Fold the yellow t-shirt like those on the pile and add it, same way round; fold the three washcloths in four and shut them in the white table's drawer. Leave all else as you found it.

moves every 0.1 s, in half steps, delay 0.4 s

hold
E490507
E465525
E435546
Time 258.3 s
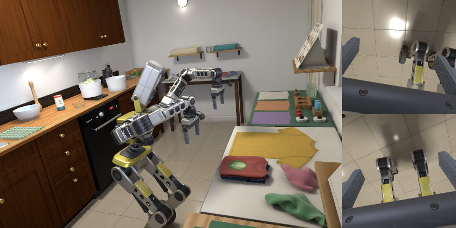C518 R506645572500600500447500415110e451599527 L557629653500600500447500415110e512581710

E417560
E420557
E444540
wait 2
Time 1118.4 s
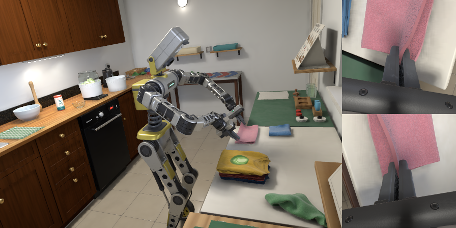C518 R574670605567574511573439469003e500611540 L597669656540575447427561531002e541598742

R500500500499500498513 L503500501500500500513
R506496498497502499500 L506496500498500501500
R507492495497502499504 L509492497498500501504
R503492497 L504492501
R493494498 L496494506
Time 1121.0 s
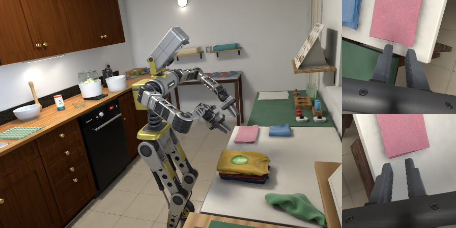C518 R561654604567574509572439467020e495606533 L587654665540575447426560529020e531588753

R498488482505510502500 L500494489502488506500
R497486480505510502500 L500494487503488508500
R496486476506512504500 L498494484503486508500
R497484473508514506500 L500494481503484508500e524500483
R496484472508514506500 L501494480503482509500e526506478
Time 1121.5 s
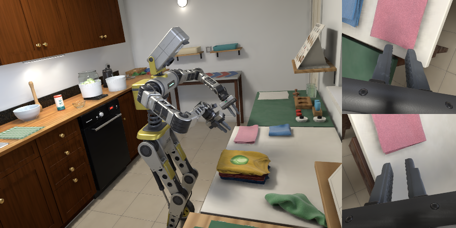C518 R560651601566575508571442460020e494605531 L587652662541577451421557523020e534590751

R497482467508514506509 L501492478503480509510e527508475
R498480465508516506500 L498494477502478512500e528512471
R497480463510518505500 L499494475502478512500e530512466
R496480459510520505500 L501496472504476511500
R495480457511520507500 L499496468504476511500
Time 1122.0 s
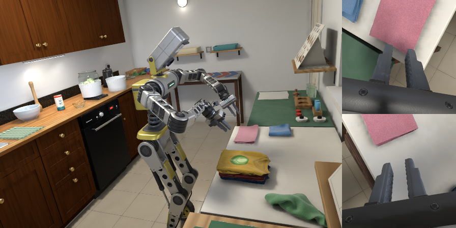C518 R559647594564577505568447448020e490602528 L587651658542581459415551513020e539591746

R497480455511522507500 L499496467503474514500
R497480450511522507500 L501496466503472516508
R498480448512522509500e474476482 L499498462505472515500
R498482446513524508509 L499500460505470513500
R499482443512524510500 L499500460503470514500
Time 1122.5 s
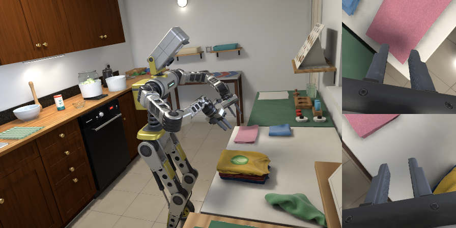C518 R558642583560580502560456433029e484598523 L587649650540587471409541495030e547595736

R498484441508522512500 L498500458503470514500
R500484441508522512500 L498504454502468512500
R499486439509522514500 L498506452502468512500
R501486438509522514500 L497508450502468512500
R501486438508522512500 L497512450501468510511
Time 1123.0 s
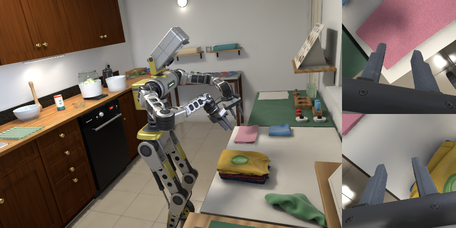C518 R557637569554584499546469417038e477593518 L587649640534593484409529471038e556598720

R501488438508522510500 L497516450501470510500
R502490440507520513509 L497516450501470510500e506504432
R503490444507518513500 L496518453501472510500
R502490446508518510500 L497518456501474510500
R503492448508518510500 L497520461501474510500
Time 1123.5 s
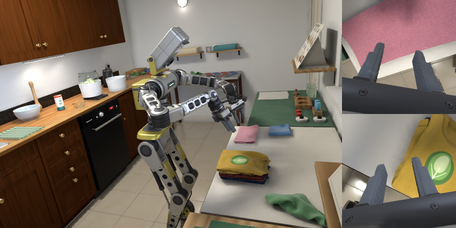C518 R557632552543590496530482406038e472590516 L586651627526596496419520444049e561601701

R502492453505518509500e506484500 L497520463501476508500
R504494458505516509500e504490501 L499520468500478506500
R503494461505514509503e507494502 L499518473500478506507
R503496467505514509500 L498518475500480506500
R502496470503512509500 L497518480500484506500
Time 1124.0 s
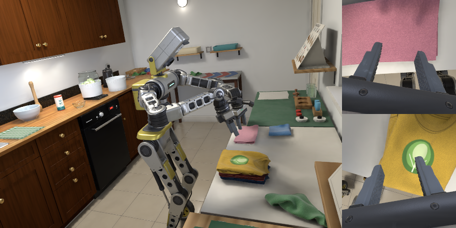C518 R557630537532595497514491401047e472588516 L585656615516599504435514425049e560603683

R503496473503510508500 L500518483501486504500
R502496476503510508500 L499522485501490504500
R503498478503510508500 L498524488499492503500
R502498482500508506500 L499524492499492503500
R501498485499506504500 L501522491499492503500
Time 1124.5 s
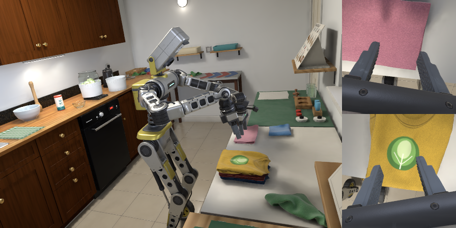C518 R558628527524597497501497400050e474586516 L584661607509599507450510414056e558605673

R501498485501506504500 L502520493500494500500
R502500487502506506500 L500520494500496500500
R502500489501504504500 L498518494501496502500
R501500491501504504500 L501516496501494502500
R501498491501504504500 L501514496
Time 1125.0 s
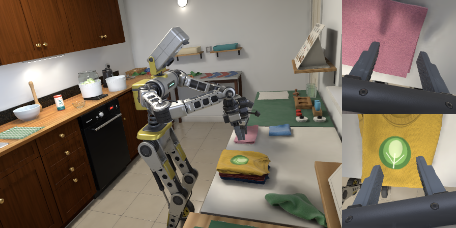C518 R559628521518598497494499400050e478585517 L584667604505600508458509410056e555607667

L499508498498498501500
hold
R500500500
hold
hold
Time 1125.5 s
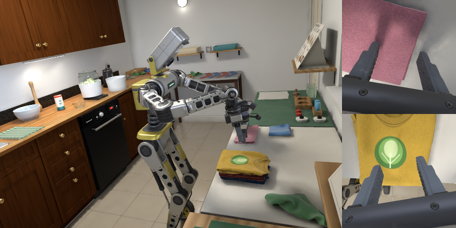C518 R559627518514599499489500401050e480584518 L584672603504600508461509408056e553608664

L500504500
L500506500
L500508500
L501508502
L501508502
L501508502
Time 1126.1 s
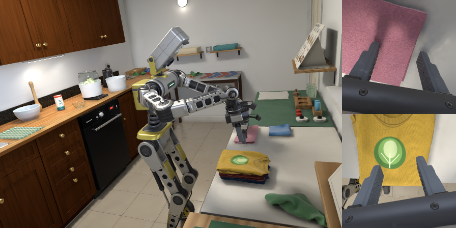C518 R559627518514599499489500401050e480584518 L584673603503600507462508408056e553609664

L500508500
L500508500
hold
hold
L501508502500500500495
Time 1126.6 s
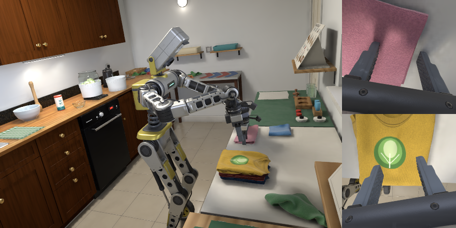C518 R559627518514599499489500401050e480584518 L584674603504600507462508408056e553609664

L501508504502500499500
L502506506502500499496
L503508508502500499500
L503508508502500499495
L503508509504500499500
L503508509504500499495
